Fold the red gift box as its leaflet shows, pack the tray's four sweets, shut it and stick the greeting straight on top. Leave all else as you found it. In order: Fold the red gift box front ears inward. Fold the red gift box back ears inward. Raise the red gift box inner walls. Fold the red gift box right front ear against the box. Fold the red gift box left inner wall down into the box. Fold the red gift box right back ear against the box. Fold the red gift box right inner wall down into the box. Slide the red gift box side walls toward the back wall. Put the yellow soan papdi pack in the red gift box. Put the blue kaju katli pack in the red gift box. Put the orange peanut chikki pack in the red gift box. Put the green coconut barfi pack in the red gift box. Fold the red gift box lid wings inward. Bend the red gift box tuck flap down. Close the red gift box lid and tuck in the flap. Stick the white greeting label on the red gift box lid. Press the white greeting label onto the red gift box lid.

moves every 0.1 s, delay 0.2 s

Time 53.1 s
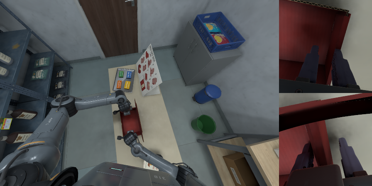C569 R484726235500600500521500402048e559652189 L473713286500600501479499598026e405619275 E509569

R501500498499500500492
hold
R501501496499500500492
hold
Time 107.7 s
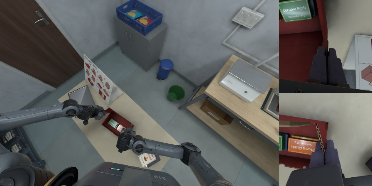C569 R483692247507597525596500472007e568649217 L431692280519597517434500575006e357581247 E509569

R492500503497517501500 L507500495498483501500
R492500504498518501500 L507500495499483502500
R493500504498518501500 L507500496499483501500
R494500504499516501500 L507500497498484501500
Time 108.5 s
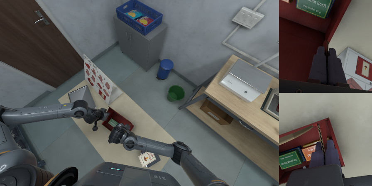C569 R477692250514598515573500432007e556650218 L436692277508598520407500538006e363587255 E509569

hold
hold
hold
R500497499 L499498500
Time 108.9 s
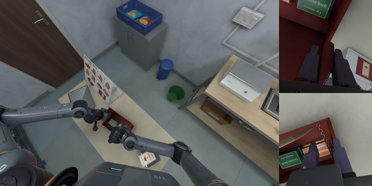C569 R477692250514598516574500432028e556650218 L436692277508598520408500538028e363587255 E509569

R503486493500498500500 L492486499500502500500
R506476486500496501500 L484475499500505500512
R505480481501497505500 L478478502500512499500
R504490479503499510500 L477487505500520497500
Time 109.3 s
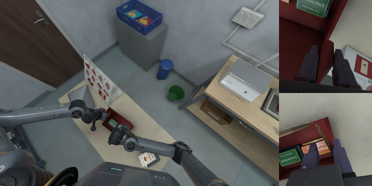C569 R478688248513598516575500434028e557649218 L433688277509598519409500540028e361585253 E509569

R504495478504499512500 L479492506501526496500
R505495480504499512540 L482492508502528496500
R508495484504500512540 L485491510502529496500
R513495489504500513540 L489490513501530496500
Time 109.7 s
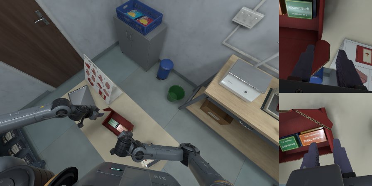C569 R480683239498598521576515436028e567649216 L424682279519597516426503567040e354576240 E509569

R517496496504499513540 L495488515501530496500
R519498504503499512540 L500488517501529496500
R518498509503499512535 L504489517501529496500
R516498511504499513500 L507489516501529496500
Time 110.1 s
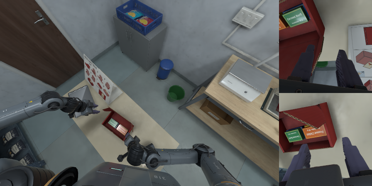C569 R486681235479594527572533438066e584645216 L420677285530595507463505593040e352573235 E509569

R516498513505499513500e527490437 L511490515501529496500e509502525
R518499514505500513500e518489427 L514491512501529496500e511501528
R519499513504500512500e515486443 L517493507502529496500
R520499514504499512500e517483464 L521496503501529496500
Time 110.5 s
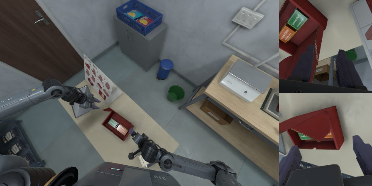C569 R493680240461587531564550442094e598641197 L424672291536593493507504600040e355574244 E509569

R519499513504499513500e522480483 L524498500501526496500
R517499511503499512500 L525499497501523496500
R510498507502499507500 L516500497501514498500
hold
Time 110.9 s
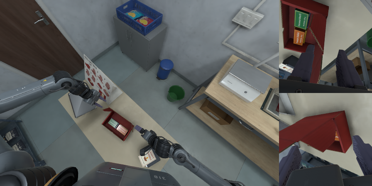C569 R502680246446576536554564446094e607634179 L433670292537591480547501588040e361576256 E509569

hold
hold
L511500492
L520501483500501500500
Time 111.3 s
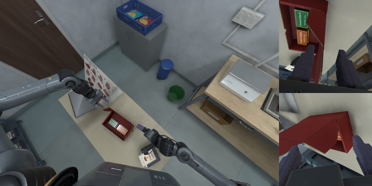C569 R503679247442573536552567447094e611631180 L436670292536591478554500584040e363576260 E509569

L524501480
L525501481500501500480
L529501479
L532502478499500500467
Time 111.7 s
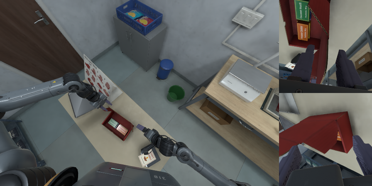C569 R503679247443573536552567447094e611631180 L444671285535591477555500584040e364578261 E509569

L522501485
hold
hold
L499500500501500499500
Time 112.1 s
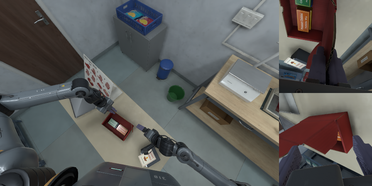C569 R503679247443573536552567447094e611631180 L455671278535591476555500583007e368581265 E509569

L499500499507500495500
L498500497513500491500
L497501496515500490500
L497501496516500489500
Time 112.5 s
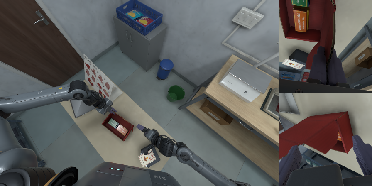C569 R503679247443573536552567447094e611631180 L454671277539590483555492583007e366581263 E509569

L498502496516500489500
L498502496516500489500
L498503497517500488500
L498503498517499488500
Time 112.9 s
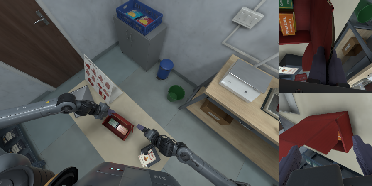C569 R503679247442573536552567447094e611631180 L453671275553585503552465578007e357578247 E509569

L499504498516499489500
L499504498516500489500
L499505498516500489500
L499505497517500489500
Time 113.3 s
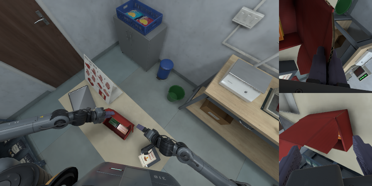C569 R503679247443573536552567447094e611631180 L452672274566572523544439566007e352576234 E509569

L499505498517500488500
L499505498516500488500
L499506498516499489500
L500506499516499489500
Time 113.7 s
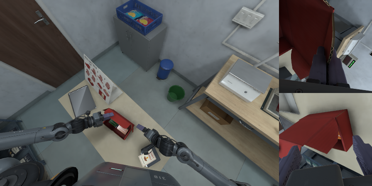C569 R503679247443573536552567447094e611631180 L451674273576553538532419548007e352577232 E509569

L500506499516500489500e511529517
L501505499516500489500
L501505499516501489500
L501506499516501489500
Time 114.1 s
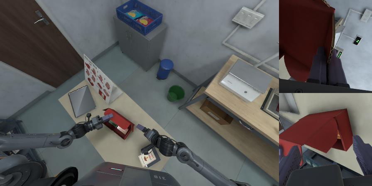C569 R503679247443573536552567447094e611631180 L450675272582530549518405527007e355587237 E509569

L502506500516500489500
L503505500516500489500
L503505500516500489500e520542489
L503505500516500489500e521542480
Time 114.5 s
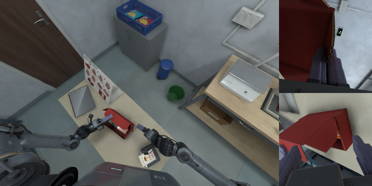C569 R503679247443573536552567447094e611631180 L450677272585504553503400503007e362603240 E509569

L502505500516500489500e524542476
L503505500515500490500e527540475
L502504500509500494500e519526482
L502502500503500498540e508510493
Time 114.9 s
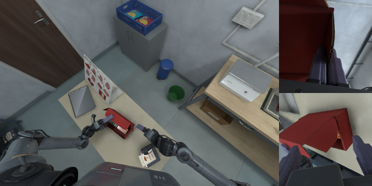C569 R503679247443573536552567447094e611631180 L450679272584478550487403479007e371620233 E509569

L501501500501500499540
L501500500500500500540
L501500500500500500540
L500501500500500500540
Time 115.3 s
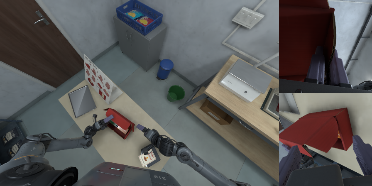C569 R503679247443573536552567447094e611631180 L451680272583472549483405474018e376627229 E509569

hold
hold
hold
L499499499499500500500
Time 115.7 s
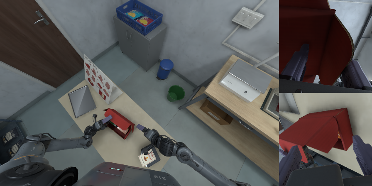C569 R503679247443573536552567447094e611631180 L451680272583472549483405474064e376627229 E509569

L496496494494500504500
L491491488488500508500e466459504
L482483484485500510500e459444500
L475479482485500511528
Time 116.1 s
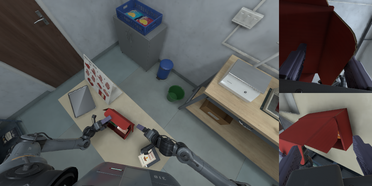C569 R504679247443573536552567447094e610631180 L450679270584479550487403481065e372624230 E509569

L468487488484500511500
L463499494483501511500
L461506499483501511500
L460508504483500511500
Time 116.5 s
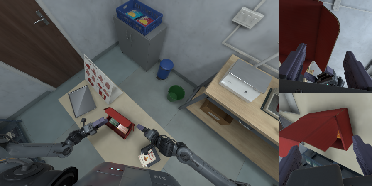C569 R503679247442573536552567447094e611631180 L438673264585505553503400505074e357599229 E509569

L463510512483500511500
L467510519483500511500
L471511525483500511500
L475512528483501512500
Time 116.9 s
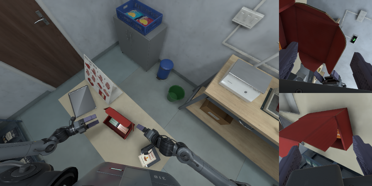C569 R503679247443573536552567447094e611631180 L421676267582533547520407531093e351579227 E509569

L482512532483501512500
L491511535483500512500
L504509534482500511500
L515507531482500511500
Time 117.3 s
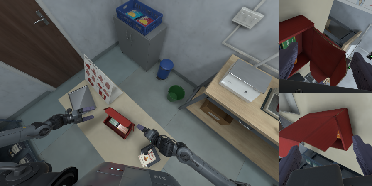C569 R503679247443573536552567447094e611631180 L411681281574557536534422553093e350569227 E509569

L520506529483500512500
L523506527483501512500
L524505526482501512500
L522504524483500512500
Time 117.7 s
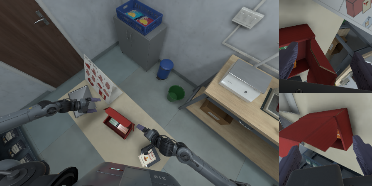C569 R503679247443573536552567447094e611631180 L418684295563576518545445570093e352574232 E509569

L513502515490500507500
L504501504
L499501497499500501500
hold
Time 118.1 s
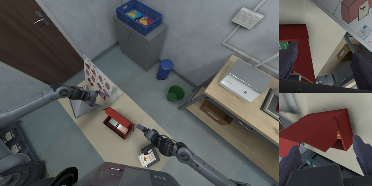C569 R503679247443573536552567447094e610631180 L425685303553585503551465578093e357587245 E509569

hold
R482501506500502500500 L511502498500501500500
R464502513500503500500 L521503495
R456502519 L523502490500501500500
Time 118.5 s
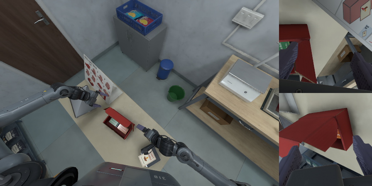C569 R503679248443574536552567447094e610631180 L426686303552585503551466579093e358587245 E509569

R460502523500501500500 L521501486
R467502522 L520500483
R473502516 L517500482
R480502511 L513501483
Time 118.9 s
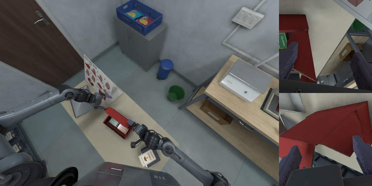C569 R485680256444573538550567445094e592643184 L436687298552585502553466578093e359589246 E509569

R484503506e487506510 L509501485
R485507495 L502503487e497495497
R484511484 L495507488
R484514479 L492509488
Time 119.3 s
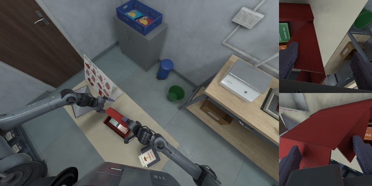C569 R476682260444574538550567445094e582648190 L441687291552585502553466578093e358589245 E509569

R486515478 L493511487
R486517477 L493514487
R485520476 L492518487
R486522478 L492521488
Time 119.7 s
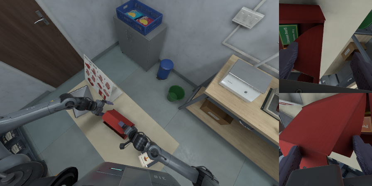C569 R469687251444573538550567445094e581648188 L437691286552585502553466578093e357588243 E509569

R490523481 L492521491
R499523483 L491518497
R506523483e505497494 L487512502
R510516486 L478494503499500501500
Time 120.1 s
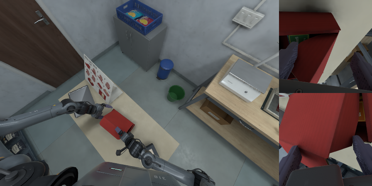C569 R463695242443572539550568446094e577649185 L433700281552585502553466578093e357589241 E509569

R511507492 L471475502498500502500
R507502496 L476461497497500502500
L491457489497500501478
L508467478497500501500
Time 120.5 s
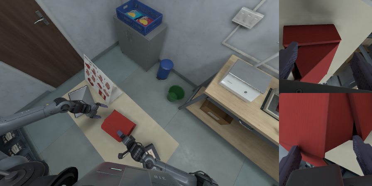C569 R467700237443573538550568446094e580648182 L423695282551586500553468578093e355585239 E509569

L520482467497500502500
L529495462497500502500
L533503461498500501500
L534506461498500501500
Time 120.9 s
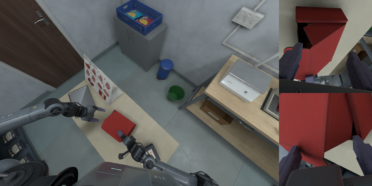C569 R467700237443573538550567445094e580648182 L428683271548587497554473580072e352575233 E509569

L533506461497500502500
L533506461497500502500
L531506463498500501500
L519503478
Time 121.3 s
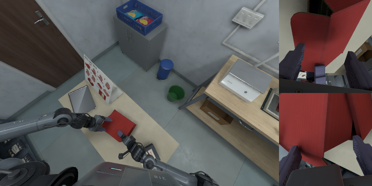C569 R467700237443573538550567445094e580648182 L443685254546588494554477581071e353580235 E509569

L506501493499500500500
hold
hold
R501501500
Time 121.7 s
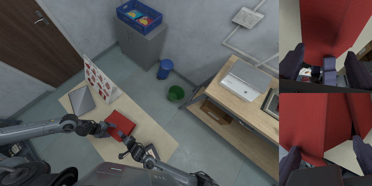C569 R467700237443573538550567445094e580648182 L449686246546589492554479581071e354586236 E509569

hold
L505504502499500501500
L515512506498499502500
L517516507498499502500
L509517504
